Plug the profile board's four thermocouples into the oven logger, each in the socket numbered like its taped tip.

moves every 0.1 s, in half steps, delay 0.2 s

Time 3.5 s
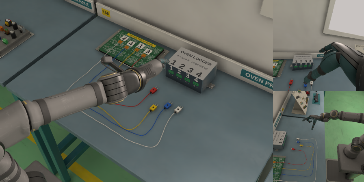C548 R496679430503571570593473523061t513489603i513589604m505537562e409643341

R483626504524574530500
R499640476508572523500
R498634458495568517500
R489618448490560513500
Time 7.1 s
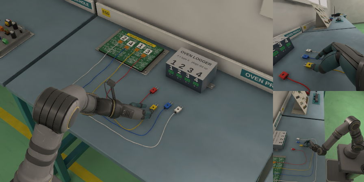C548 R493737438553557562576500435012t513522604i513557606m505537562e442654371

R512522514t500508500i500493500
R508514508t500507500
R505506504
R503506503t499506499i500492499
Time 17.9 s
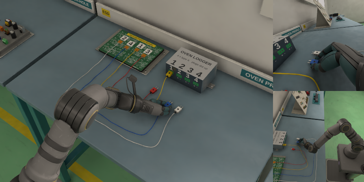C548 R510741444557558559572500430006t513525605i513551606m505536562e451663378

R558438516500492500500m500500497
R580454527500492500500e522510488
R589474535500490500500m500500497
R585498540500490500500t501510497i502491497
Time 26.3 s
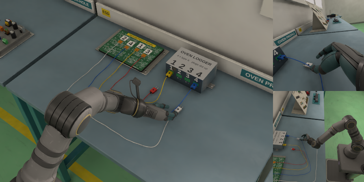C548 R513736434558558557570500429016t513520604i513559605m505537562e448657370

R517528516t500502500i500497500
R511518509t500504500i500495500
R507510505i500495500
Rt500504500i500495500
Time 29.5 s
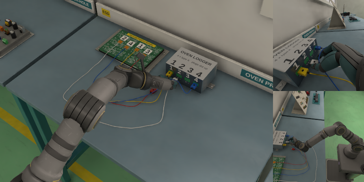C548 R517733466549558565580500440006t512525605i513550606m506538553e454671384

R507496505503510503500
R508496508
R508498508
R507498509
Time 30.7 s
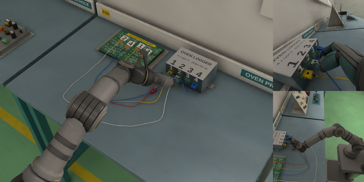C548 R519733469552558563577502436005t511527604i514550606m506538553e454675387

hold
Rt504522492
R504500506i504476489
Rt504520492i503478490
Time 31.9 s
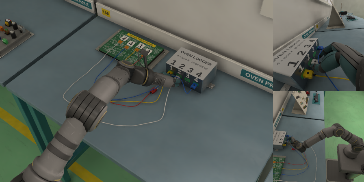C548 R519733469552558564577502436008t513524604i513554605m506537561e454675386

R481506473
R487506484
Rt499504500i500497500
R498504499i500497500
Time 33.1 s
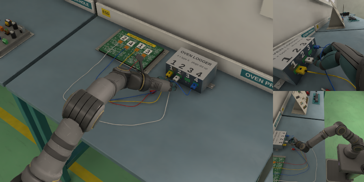C548 R516734465550558565580500439000t513537602i515543603m506537560e453670384

R515500521t502515493m500500497
R515502521
R510502517m500500497
hold
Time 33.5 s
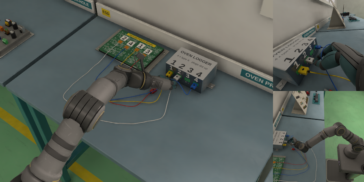C548 R517734466550558565579500439000t512537602i514543603m505537557e454672385

Rm500500498
Rm500501498
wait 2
R506500511t503510496i502491496m500500501
R504498506t502498500i500502500m500498503
R501498503t501488502i499510502m500499505
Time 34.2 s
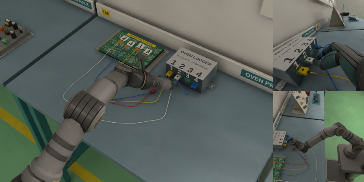C548 R517734466550558564579499439000t512537602i514543603m505538553e454673385

R500496500t501491502i499508502m500499507
R500488496t501486502i498514502m500500506
R495478491t500489501i499517502
R477470482500502500500t500492500
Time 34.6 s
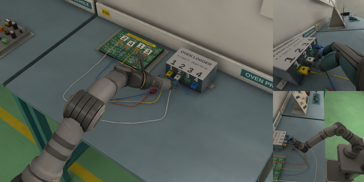C548 R516734467550558565580500440001t513528604i514549604m505536559e453672385

R454466474500506500500t500497500i500504500
R426474465500510500500i500498500
R402484459500512500500
R392500457500514500500i500497500
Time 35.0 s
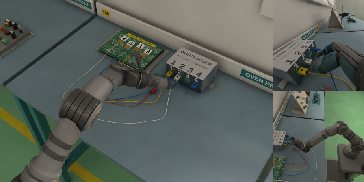C548 R512730464551558564579500438017t513520605i513562606m505536562e452668383

R394516462500514500500
R415528471500514500500
R438536478499512502500
R464528487499510502500
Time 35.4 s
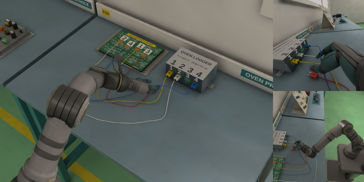C548 R496730458555557561574500433015t513520605i513559606m505536562e446662381

hold
hold
hold
hold
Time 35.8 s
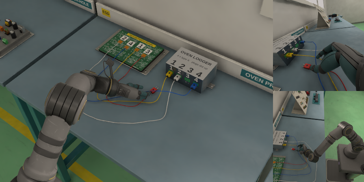C548 R490734456558558558571500429015t513520605i513559606m505536562e444663383

hold
R516514513
R528528527
R537538535
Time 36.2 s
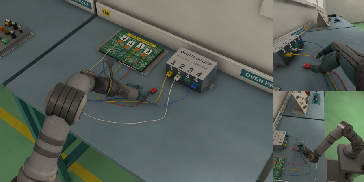C548 R490734456558558558571500429015t513520605i513559606m505536562e444663383

R536538534
R527532524
R517526516t500503500i500496500
R510518508t500505500i500493500
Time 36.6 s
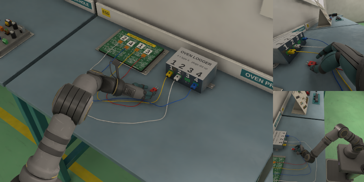C548 R495739461558558557570500429015t513520605i513559606m505536562e446668387

R507510505t500505500
Rt500505500i501493500
R504504502500500500500t499505500i500493500
R503504503t499505500i500493500
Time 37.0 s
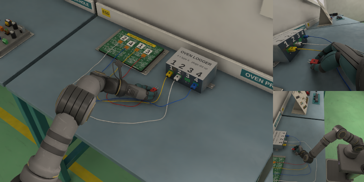C548 R497742462558558558570500429008t513524605i513554606m505536562e447672389

R503502503t500508498i501491497
R503494503t501516494i503484493m500500498
R505482504t502522491i504478489m500500497e506494492
R506458500500498500500
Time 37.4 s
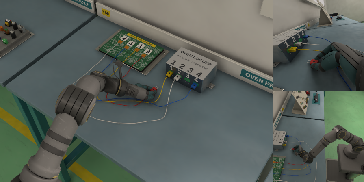C548 R497742463558557558570500429005t513525605i513550606m505536562e447672390

R510438496500494500500t501515495i502485494m500500497
R534428486500492500500t501509497i501491497m500500497
R564432477500490500500
R595454470500490500500t501510497m500500497
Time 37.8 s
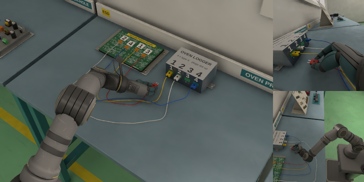C548 R498736463557558559572500430005t513526605i514550606m506536558e448670388

R612478471500490500500
R609502483500488500500
R597518495500488500500m500500498
R573526507500490500500t501511497i500490496
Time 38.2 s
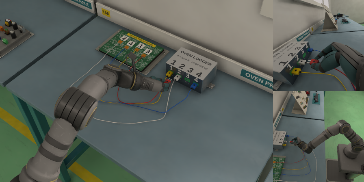C548 R512729459554558562575500434005t513525604i514550606m506536555e450665381

R548524514500490500500t502514496i501487495m500501498
R526518511t502516495i502485494
Rt501510497i501491497m500501499
hold
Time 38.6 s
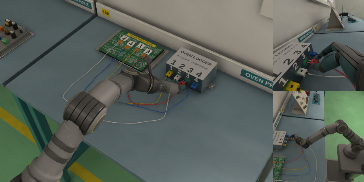C548 R523733460550558564579500439005t514526604i513550605m506537553e455669380

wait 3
R500498500
hold
hold
R501498503
R503498503
R504498506
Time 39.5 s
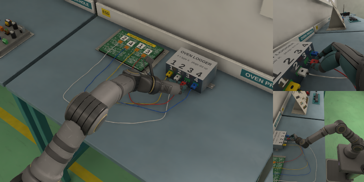C548 R524733460549558565580500440006t514526604i513550605m506538553e456670381

R506498507
R508498508
R510498508
R509498510
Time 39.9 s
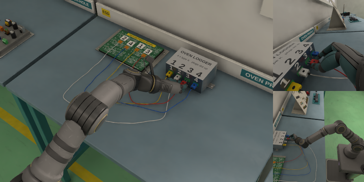C548 R524733461549558565580500440006t514526604i513550605m506538553e456670381

R508500512
R508502512t502512497i502488496
R508504512t502514496i502486495
Rt503516495i503484494
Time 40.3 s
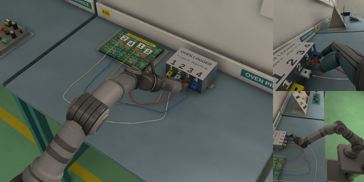C548 R525733462550558565580500439006t513526604i513551606m506538553e456672382

Rt503518494i504482493
Rt503519493i504480491
Rt503520492i502478490
hold
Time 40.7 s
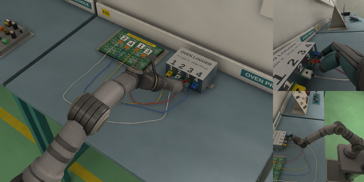C548 R526733463550558565579500439005t513527604i515551606m506538553e456673383

R502500505
hold
hold
R500500504t502510497i500489496
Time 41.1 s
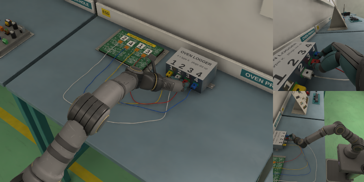C548 R526733463550558565579500439004t512527604i515551606m506538553e456673383

R501502503t500499500i500499500
R500502500i500501500
Rt500498500i501501500
R498498495t500498500i500501500
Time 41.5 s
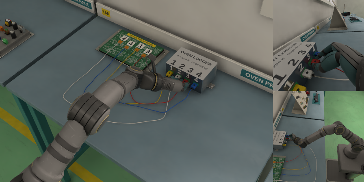C548 R526733463550558565579500439005t512527604i514552606m506538553e456673383

R493496491i500501500
R485498479i500501500
R477500471t501502500i499495499m500499510
R479504472t501504500i499493499
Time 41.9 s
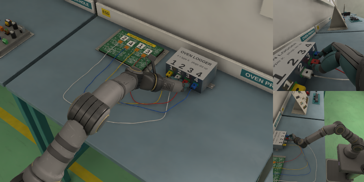C548 R526733463549558565580500440009t512524604i514554606m506538553e456672382

R484504480i499498499
Rt500503501
R497504497t500503501
R500502500t500503500
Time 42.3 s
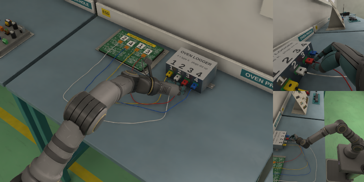C548 R523733459549558565580500440003t513527604i513549605m506536562e455668380

R501500503t500503499i500497500
R502500505t501511496i502489497m500500498
R504500506t500502500i500497500m499500500
R507500509t500502500i500498500
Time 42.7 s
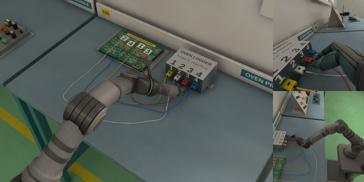C548 R522734459549558565580500440001t513530604i513551605m506537563e455668380

R508498512t501508497i501493497m500500498
R511500515t502517492i503483492
R511498520t502517492i503483492
R512502522m500500497
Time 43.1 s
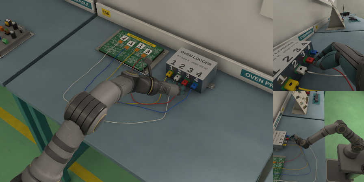C548 R523734460549558565580500439000t513535603i514546604m505537562e455669381

R512502524
Rm500500497
R508500518i502486493m500500497
hold
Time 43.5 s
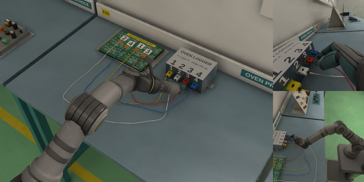C548 R524734461550558564579500439000t513537602i515543603m505537558e456671382

Rm500500498
Rm500500498
Rm500500498
R505502513t503513494i502488494m500500499
R504502506t502502499i501497499m500500502
R503500503t501491502i499508502m500500504
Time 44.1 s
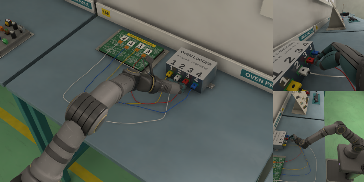C548 R524734461550558564579500439000t512537602i514543603m505537554e456671382

R503496503t500487502i497512502m500499507
R498492499t500487502i497513503m500499506
R499484493t500488501i497518502m500499503
R493472486t499495500i497514502m500500502
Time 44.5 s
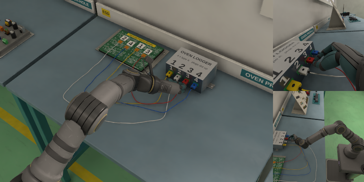C548 R524734461549558565580500439000t513531604i515545603m505537558e455671382

R486458477t500493500i500510500m500501501
R474444463t500494500i501504500
R463436448i501501500
R453438437
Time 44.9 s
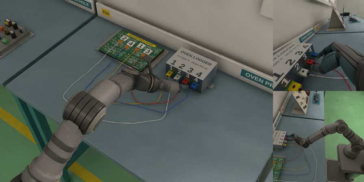C548 R523730460549558565580500440016t513521604i512562606m505536562e454667380

R451444430
R453454435
R462466445
R472478462
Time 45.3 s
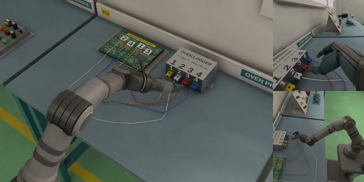C548 R516721451549558565580500440022t513516605i513563606m505537562e447657371

R485488479
R493496491
hold
hold
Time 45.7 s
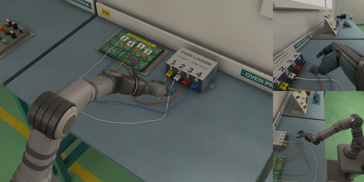C548 R511716444549558565580500440022t513515605i513563606m505537562e441651365

hold
hold
hold
hold
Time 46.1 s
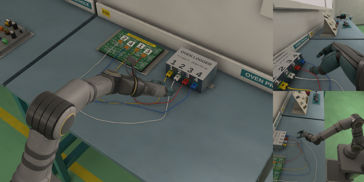C548 R510716443549558565580500440022t513515605i513563606m505537562e441651365

hold
hold
hold
hold
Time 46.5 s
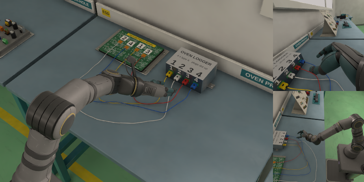C548 R510716443549558565580500440022t513515605i513563606m505537562e441651365

done
